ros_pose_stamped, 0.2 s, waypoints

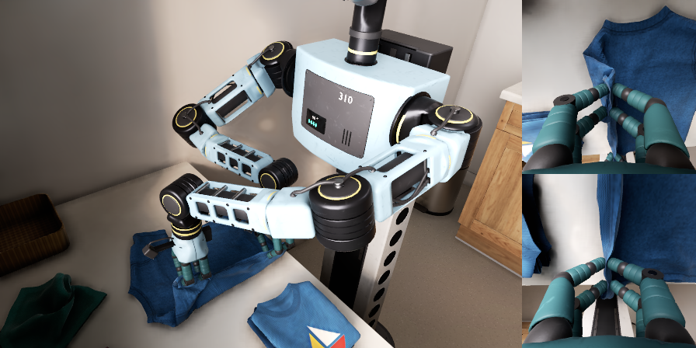R 256 -14 51, 0 0 -100, 0 -100 0, 0, tips 19 -10 129, 19 5 127, -19 8 128, -19 -8 129. L 478 -25 88, 0 0 -100, -14 -99 0, 0, tips 19 10 128, 19 -7 128, -19 -9 128, -19 7 128. Base. Camera 728 520 759, -51 -65 -56, -79 61 3
right_pose: {position: {x: 0.2560, y: -0.0141, z: 0.0506}, orientation: {x: 1.000, y: 0.000, z: 0.002, w: 0.001}}
right_gripper: {position: 0.0000}
right_thumb: {thumb_x: 0.0187, thumb_y: -0.0103, thumb_z: 0.1288}
right_index: {index_x: 0.0186, index_y: 0.0049, index_z: 0.1273}
right_middle: {middle_x: -0.0186, middle_y: 0.0080, middle_z: 0.1284}
right_ring: {ring_x: -0.0186, ring_y: -0.0083, ring_z: 0.1286}
left_pose: {position: {x: 0.4784, y: -0.0251, z: 0.0881}, orientation: {x: 0.997, y: -0.072, z: 0.001, w: 0.001}}
left_gripper: {position: 0.0004}
left_thumb: {thumb_x: 0.0192, thumb_y: 0.0099, thumb_z: 0.1280}
left_index: {index_x: 0.0186, index_y: -0.0066, index_z: 0.1280}
left_middle: {middle_x: -0.0186, middle_y: -0.0086, middle_z: 0.1282}
left_ring: {ring_x: -0.0186, ring_y: 0.0073, ring_z: 0.1280}
base: {forward: 0.0000, left: 0.0000, turn_left: 0.000}

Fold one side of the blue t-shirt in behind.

right_pose: {position: {x: 0.2565, y: -0.0163, z: 0.0522}, orientation: {x: 1.000, y: -0.005, z: 0.001, w: 0.001}}
right_thumb: {thumb_x: 0.0187, thumb_y: 0.0071, thumb_z: 0.1200}
right_index: {index_x: 0.0186, index_y: -0.0181, index_z: 0.1126}
right_middle: {middle_x: -0.0186, middle_y: -0.0186, middle_z: 0.1117}
right_ring: {ring_x: -0.0186, ring_y: 0.0185, ring_z: 0.1119}
left_pose: {position: {x: 0.4787, y: -0.0360, z: 0.0875}, orientation: {x: 0.994, y: -0.106, z: -0.003, w: -0.001}}
left_gripper: {position: 0.0000}
left_thumb: {thumb_x: 0.0186, thumb_y: -0.0062, thumb_z: 0.1200}
left_index: {index_x: 0.0186, index_y: 0.0181, index_z: 0.1125}
left_middle: {middle_x: -0.0186, middle_y: 0.0169, middle_z: 0.1128}
left_ring: {ring_x: -0.0186, ring_y: -0.0176, ring_z: 0.1126}
base: {forward: -0.0001, left: -0.0001, turn_left: 0.000}
